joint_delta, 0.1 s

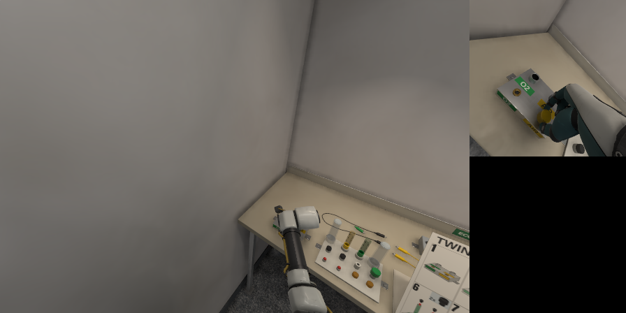R joints 35 -7 62 -22 -62 26, 632 -199 51, 0 0 -100, 94 -33 0, 11, tips 12 29 125, 18 66 125, 6 44 70, -10 42 62, -22 41 56. Torso joints 439. Base. Camera 84 10 719, 86 12 -49, 14 -99 0

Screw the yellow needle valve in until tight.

R500500501500499500489t503499500i497501500m500500499r500500500l500500500 B500500500
